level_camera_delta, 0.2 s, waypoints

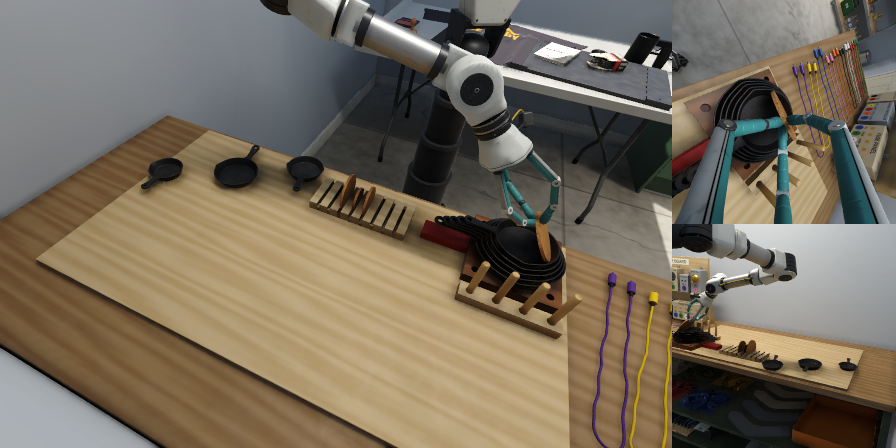R 407 451 448, 61 74 -28, 5 -39 -92, 1, tips 0 -7 197, 8 5 199, -5 0 197. Base. Camera 596, 4 73 68, 100 -6 0

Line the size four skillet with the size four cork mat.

R499501501501501500499t500506498i490493496m509496497
